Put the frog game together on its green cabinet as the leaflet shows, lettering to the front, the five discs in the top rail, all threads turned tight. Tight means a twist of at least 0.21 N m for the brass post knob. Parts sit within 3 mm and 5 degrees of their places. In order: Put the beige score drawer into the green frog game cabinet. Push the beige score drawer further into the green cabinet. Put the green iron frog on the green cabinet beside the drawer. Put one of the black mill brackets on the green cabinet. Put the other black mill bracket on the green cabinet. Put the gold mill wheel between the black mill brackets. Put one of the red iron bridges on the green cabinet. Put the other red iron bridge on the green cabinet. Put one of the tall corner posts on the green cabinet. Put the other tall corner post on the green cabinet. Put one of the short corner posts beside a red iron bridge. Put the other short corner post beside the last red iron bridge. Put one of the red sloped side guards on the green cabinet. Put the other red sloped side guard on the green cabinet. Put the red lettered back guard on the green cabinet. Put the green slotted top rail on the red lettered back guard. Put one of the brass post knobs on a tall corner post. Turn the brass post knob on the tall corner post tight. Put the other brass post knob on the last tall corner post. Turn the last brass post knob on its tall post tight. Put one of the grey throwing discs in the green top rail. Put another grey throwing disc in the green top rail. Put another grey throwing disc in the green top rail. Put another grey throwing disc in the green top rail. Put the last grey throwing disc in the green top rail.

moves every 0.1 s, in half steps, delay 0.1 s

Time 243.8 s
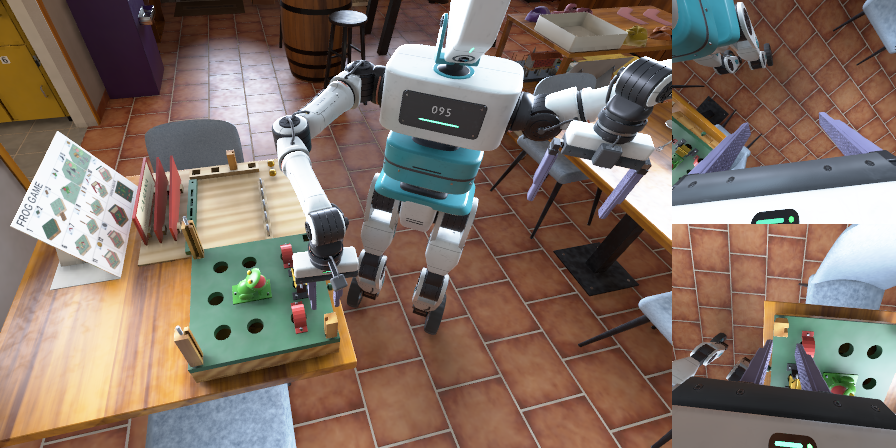C547 R496688371499600500401499486042e471622442 L623630393500600500594500465128e687573431

R448488594501524498500
R446494593503526499500
R448498594503526499500
R447498596503526499500
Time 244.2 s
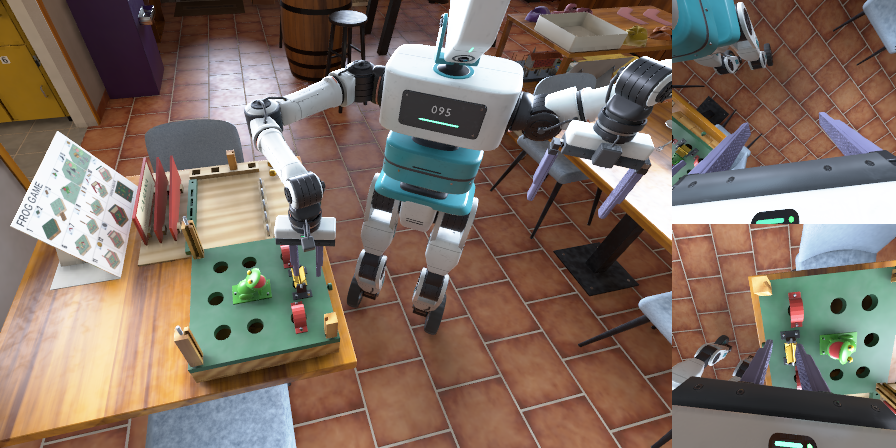C547 R484685392499600499400500505042e454622461 L623630393500600500594500465128e687573431

R447500596503526499500
R448500594503524499500
R448500594501524498500
R448500594501524498500
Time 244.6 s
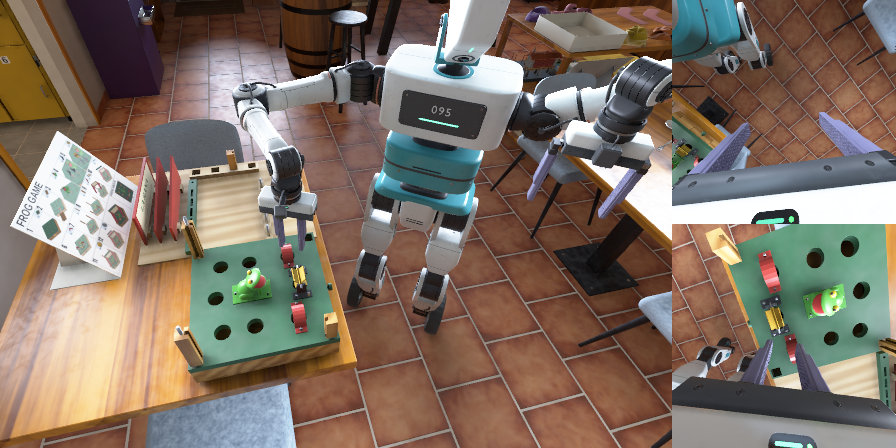C547 R472685413500600499403500525042e444622483 L623630393500600500594500465128e687573431

R448502594503524499500
R449502593502522501503
R447502592502522501500
R447502592503524499500
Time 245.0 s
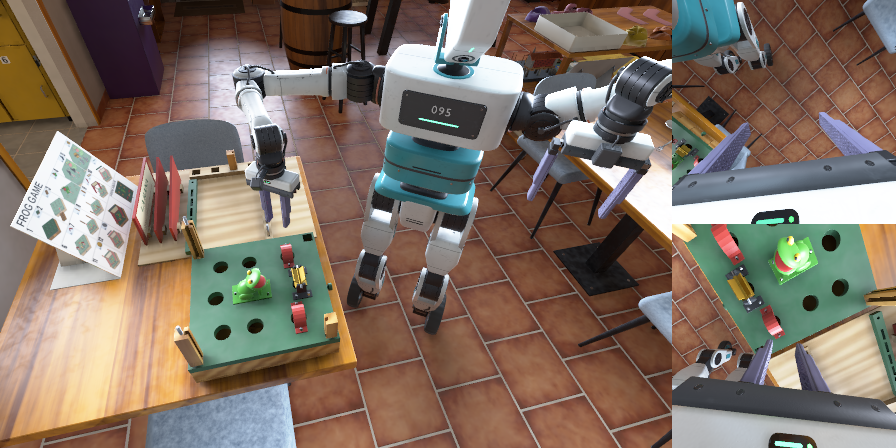C547 R461685434500600499409500541045e442621507 L623630393500600500594500465128e687573431

R448504594503524499500
R448504594502522501500
R449502593500522500500
R450502591500522500500e532490592
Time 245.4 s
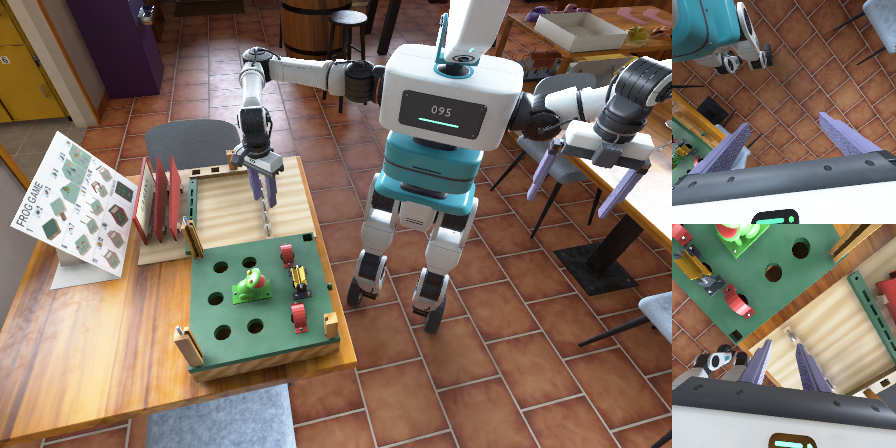C547 R449686455500600500418500557045e447618530 L623630393500600500594500465128e687573431

R447504592502522501500e537496584
R447506592502522501500e541498577
R449506593500522500500e547490574
R449506593500524500500e546492564
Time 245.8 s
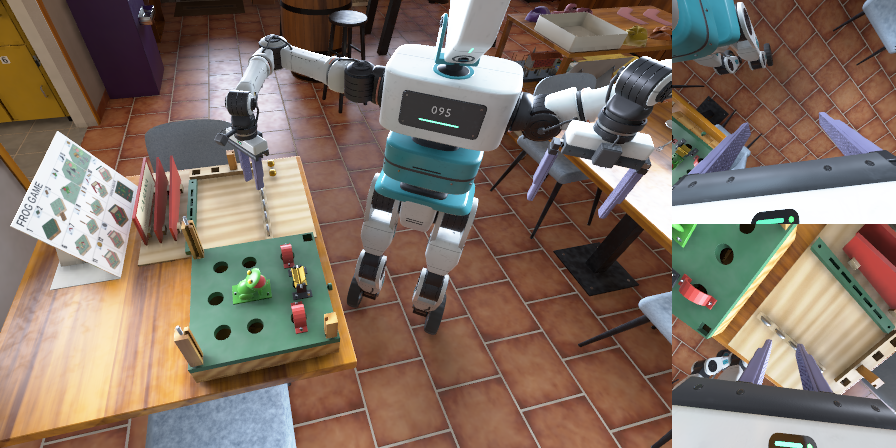C547 R438687476500600499429501570045e456616549 L623630393500600500594500465128e687573431

R448506594502524501500
R447506592502522501500
R449508593502522501500
R449508593500524500500
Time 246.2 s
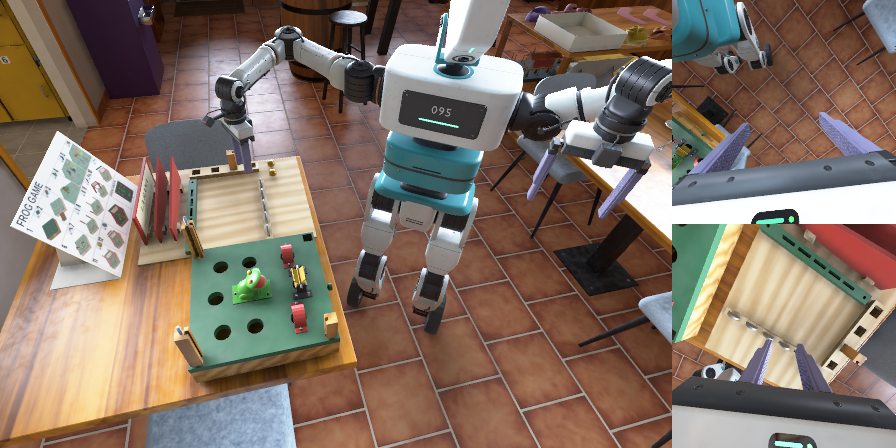C547 R426689497500600500443500582045e466615560 L623630393500600500594500465128e687573431

R449508593500524500500e531504527
R449510593502524501500
R449514593502524501500
R449516593502522501500
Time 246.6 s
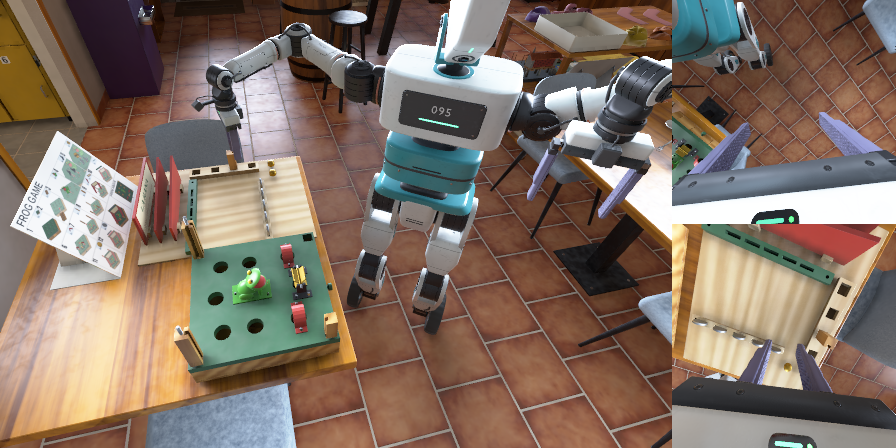C547 R415691518501600500459501591045e473615565 L623630393500600500594500465128e687573431

R451522589502522501500e508510507
R455530582502522501500
R466540563502516501500
R477546540502510501500
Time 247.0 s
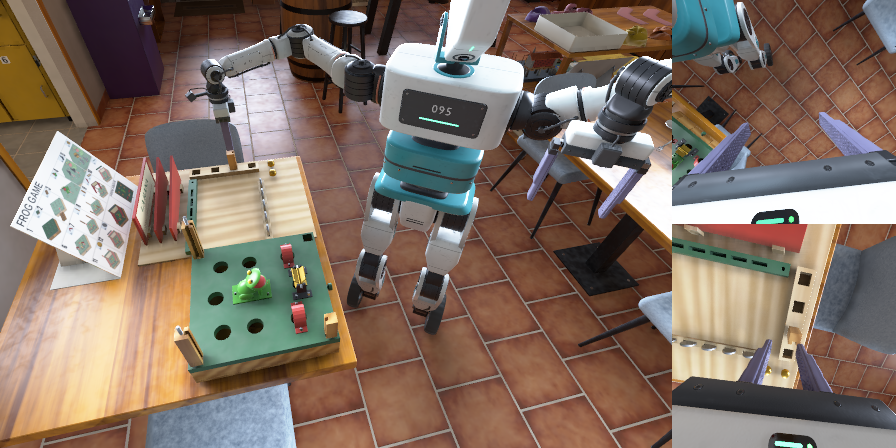C547 R406698536501600500474500596045e473617565 L623630393500600500594500465128e688573431

R487538518
R495526504
R500512500
hold
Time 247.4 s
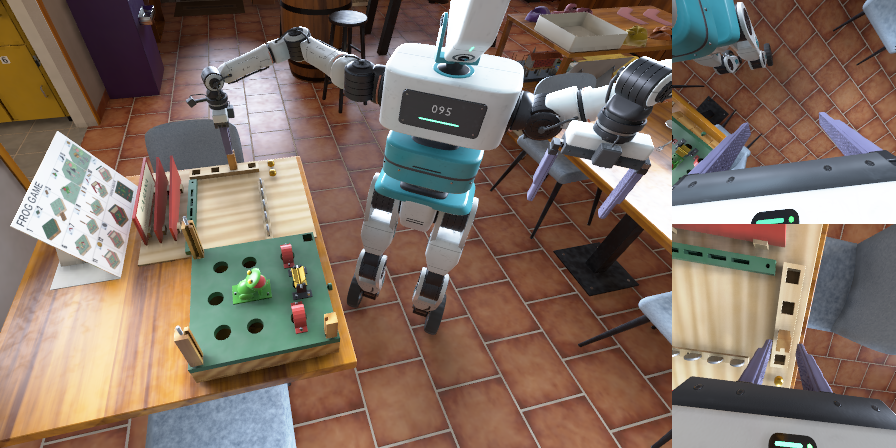C547 R404704538501600500476500597045e471618564 L623630393500600500594500465128e687573431

hold
hold
hold
R503510499
R503520499
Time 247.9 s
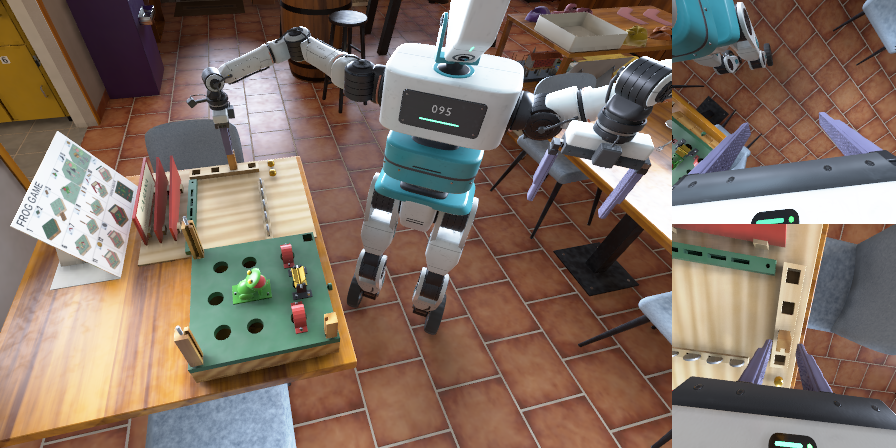C547 R404705538500600500476500597045e472618564 L623630393500600500594500465128e687573431

R501534498e499512497
R500544500e498518496
R500542500
R500534500
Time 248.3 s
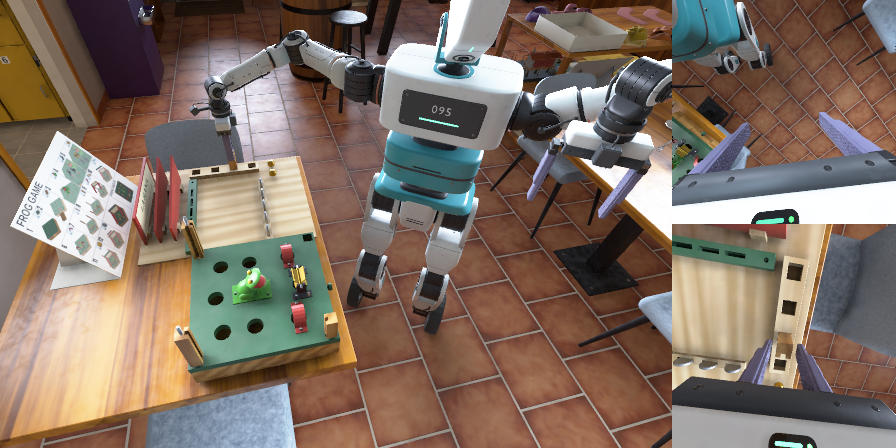C547 R405713538500600500476500597045e470621563 L623630393500600500594500465128e687573431

R500524500
R500514500
R500506500
hold
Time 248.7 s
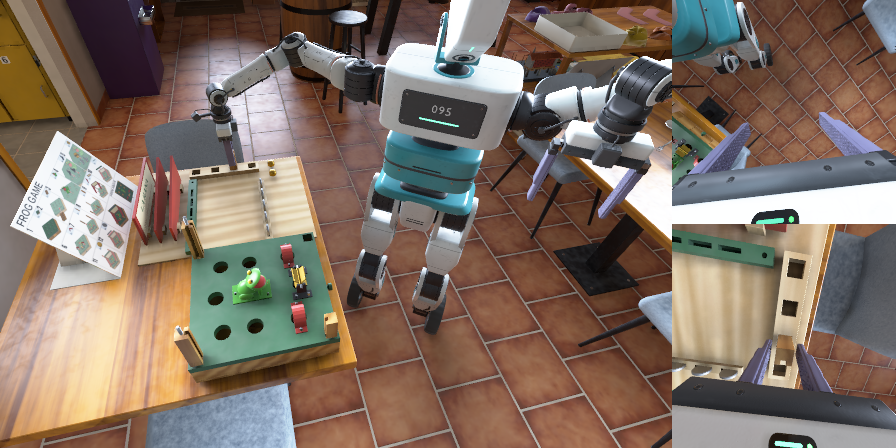C547 R404717538500600500475500597045e469622563 L623630393500600500594500465128e687573431

hold
R500500500500500500460
R500500500500500500460
R500500500500500500460
R500500500500500500467
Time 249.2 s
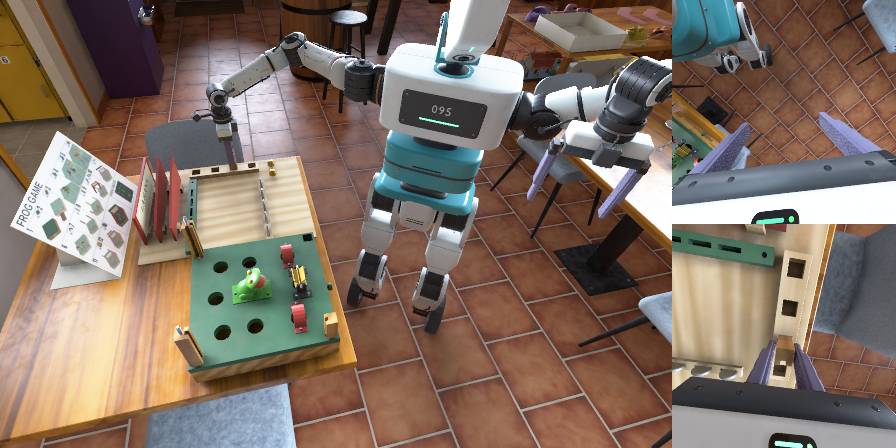C547 R404717538500600500475500597027e469622563 L623630393500600500594500465128e687573431

hold
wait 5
R500486500
R501470498
R505454496500496500500
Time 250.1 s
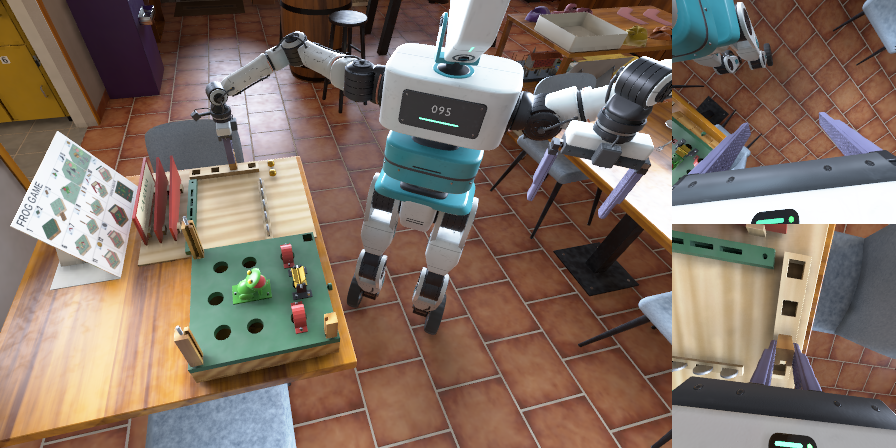C547 R405714538500600500475500597027e470621563 L623630393500600500594500465128e687573431

R509442489500490500500e515488513
R517440478500478500500
R524446470500468500500
R527458465498464499500
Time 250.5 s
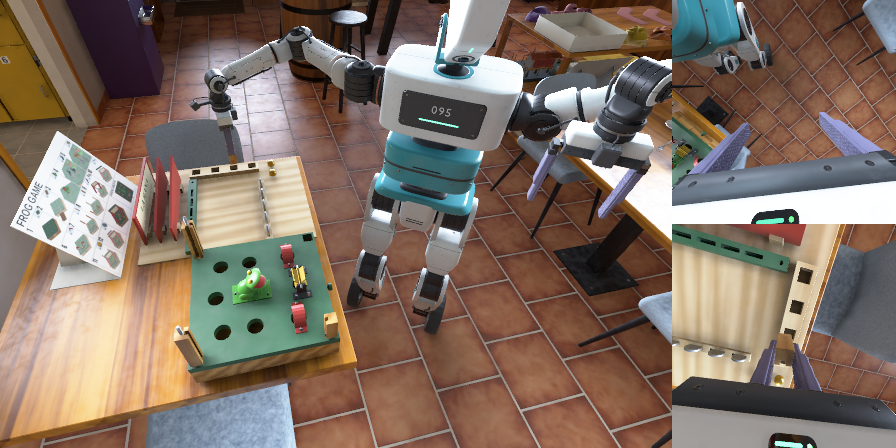C547 R408701533499600501460499592027e474617566 L623630393500600500594500465128e687573431

R528466463499464497500
R528472463499464497500e503494502
R528476463500462500500e503498502
R528476463500462500500e503498502
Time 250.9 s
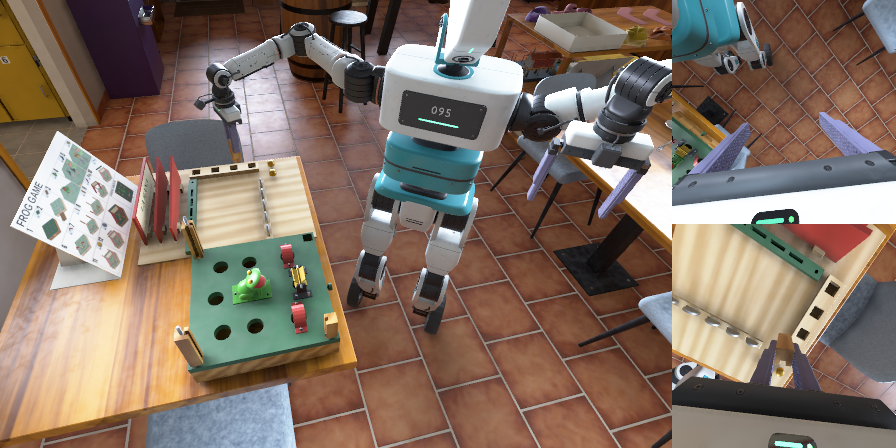C547 R414695525500600500436499577027e475615567 L623630393500600500594500465128e687573431

R530478464498464499500e502498501
R530480460498464499500e500498500
R531482458500464500500e498500499
R534484457501462498500
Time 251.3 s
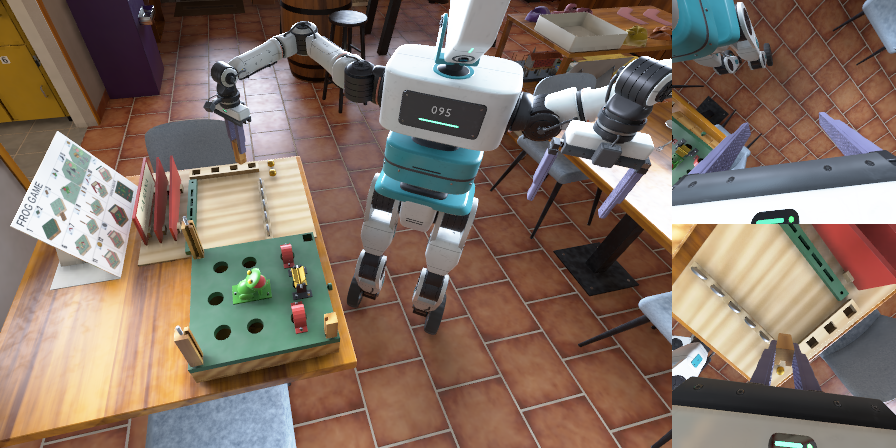C547 R421690516499600500417499555027e476615567 L623630393500600500594500465128e687573431

R534484457499462497500
R536484458498464499500
R536484454500464500500
R537486452500464500500
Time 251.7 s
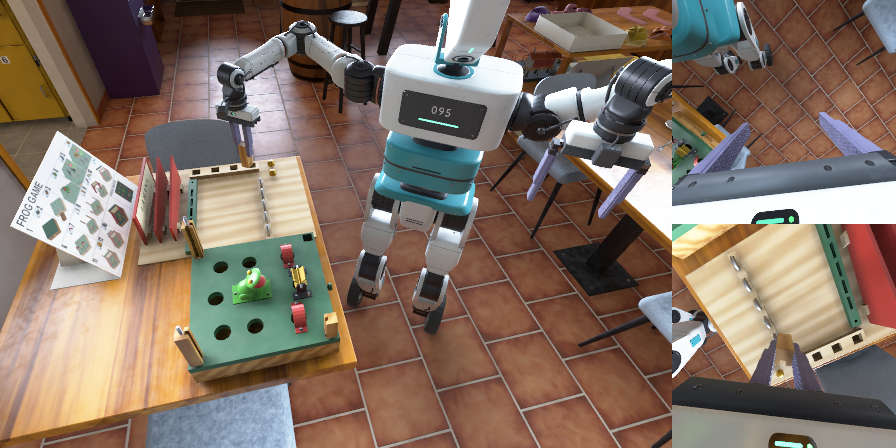C547 R429686506500600500404499529027e474614566 L623630393500600500594500465128e687573431

R537488452498464499500
R539490453499464497500e482510487
R540490451501462498500
R540490451500462500500
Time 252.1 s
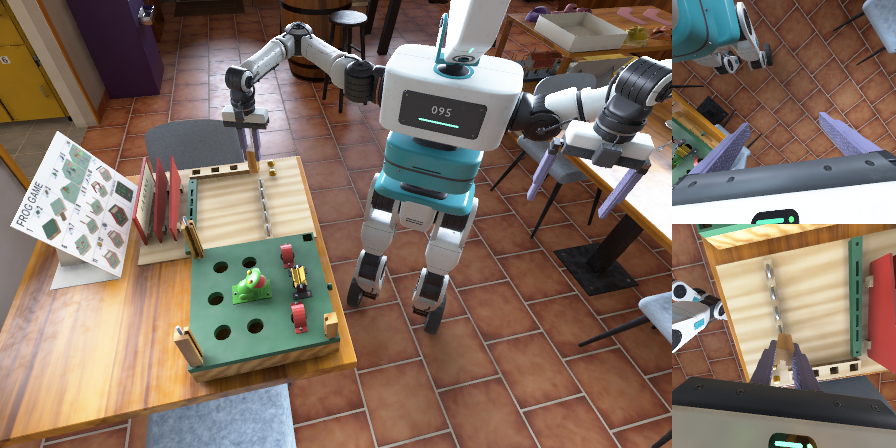C547 R437684495500600500400500501027e470615563 L623630393500600500594500465128e687573431

R541490450500464500500
R542490448498464499500
R542492448498462499500
R541492450500464500500
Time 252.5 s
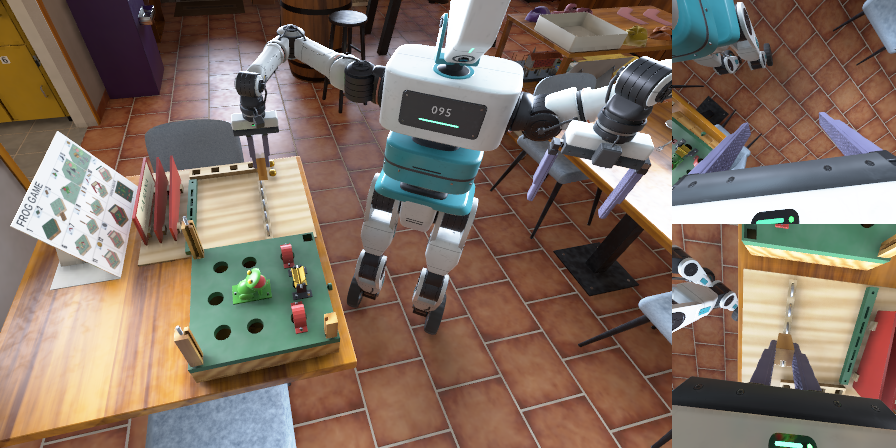C547 R447682484500600500404500472027e464615557 L623630393500600500594500465128e687573431

R541492450500464500500
R540494451499464497500
R539496453499464497500e466514455
R538498455500462500500
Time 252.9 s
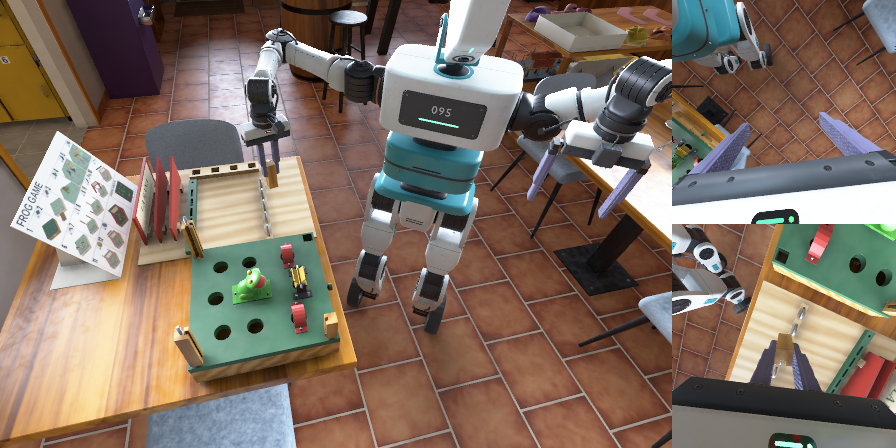C547 R456680473500600500416501446027e456616548 L623630393500600500594500465128e687573431

R536498454500462500500
R535498456498464499500
R534500457498464499500
R533500459500464500500
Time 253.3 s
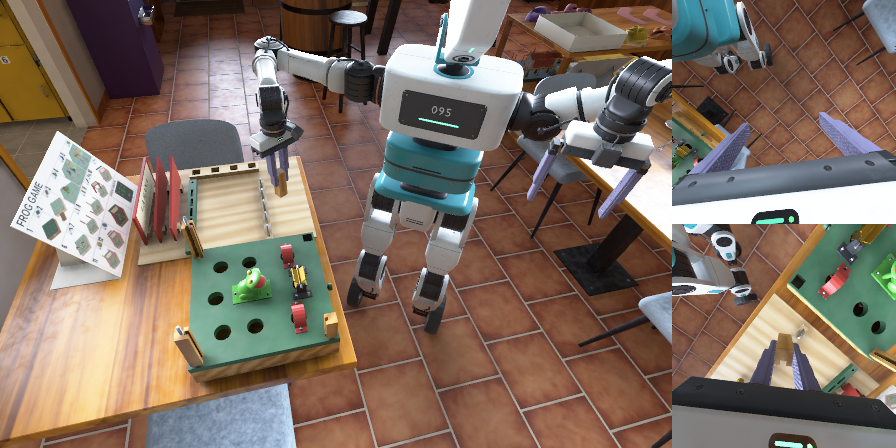C547 R463680463500600500435500424027e449617537 L623630393500600500594500465128e687573431

R533502459500464500500
R532504461498462499500
R530506464498462499500
R527506465500464500500
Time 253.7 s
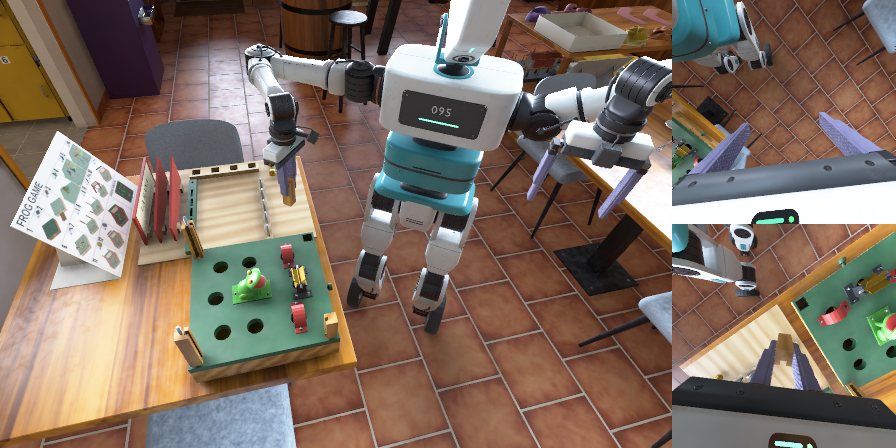C547 R470681454500600500460500409027e445618525 L623630393500600500594500465128e687573431

R526508467500464500500
R525510468500464500500
R524512470498464499500
R524516470498462499500
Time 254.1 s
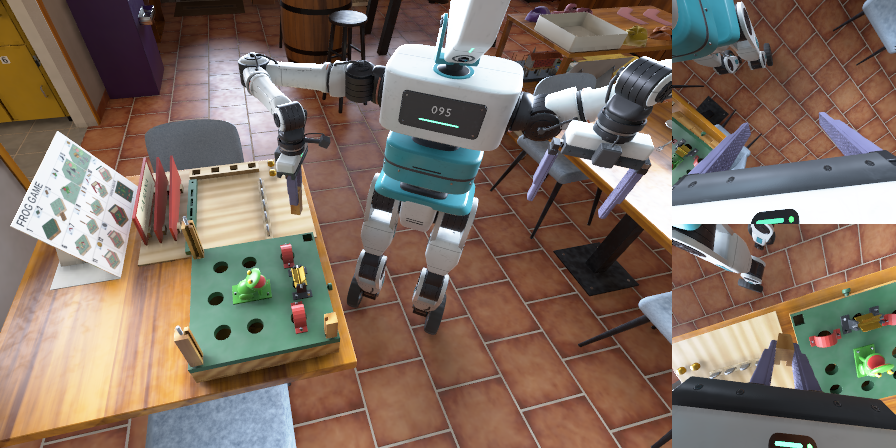C547 R476683447500600500487500401027e442620514 L623630393500600500594500465128e687573431

R524518470500464500500
R524522470500464500500
R523528472500466500500
R517536478500474500500
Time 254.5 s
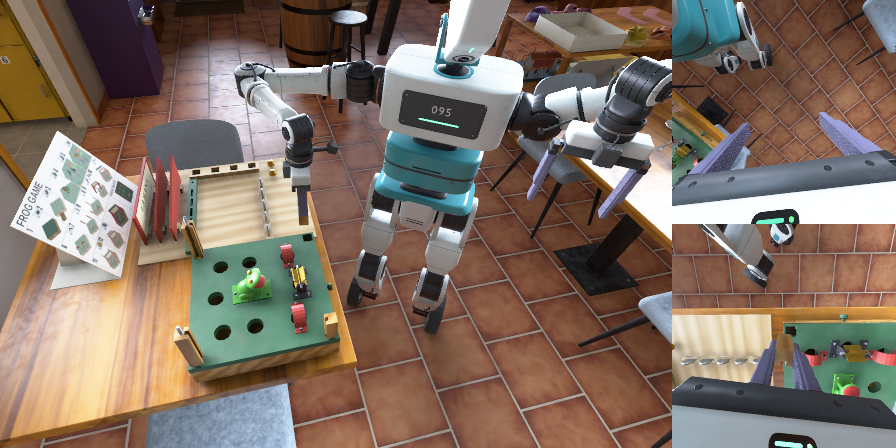C547 R481688440500600500515500401027e442623504 L623630393500600500594500465128e687573431

R512542484498480499500
R507534492
R501522498
R501512498500500500500
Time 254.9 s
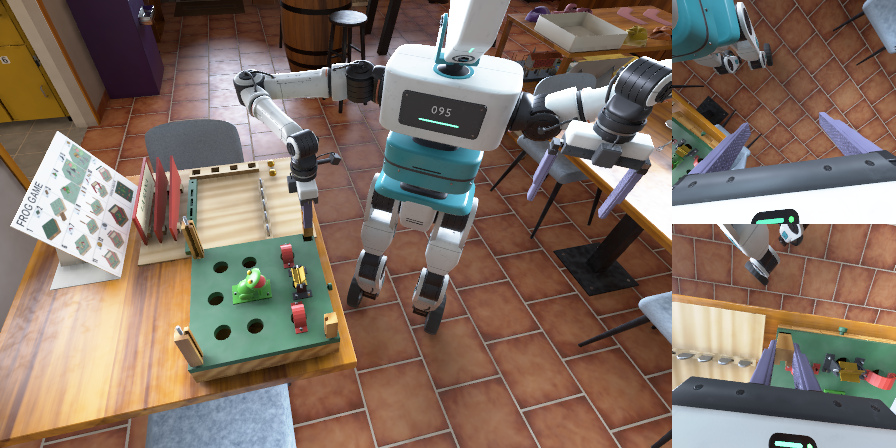C547 R483696438501600500524499403027e442625501 L623630393500600500594500465128e687573431

R500506500
hold
hold
hold
hold
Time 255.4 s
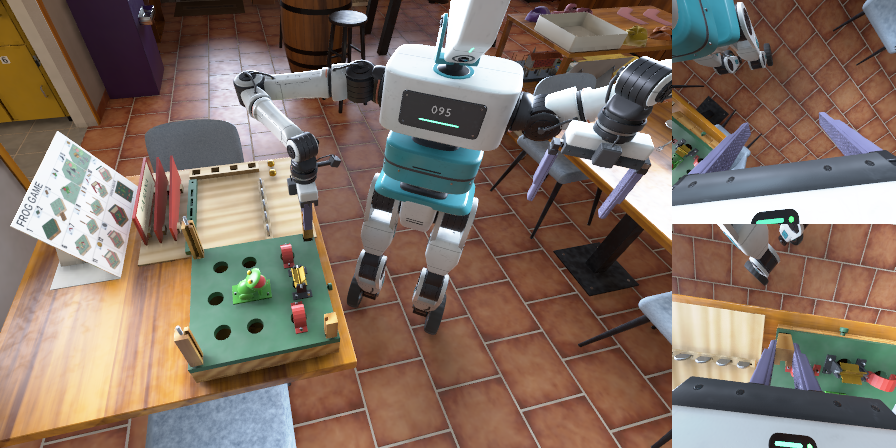C547 R483697438501600500524500403027e442626501 L623630393500600500594500465128e687573431

hold
R500502500499500502500
R500504500500500504500
R500506500
R498506499
R498506499
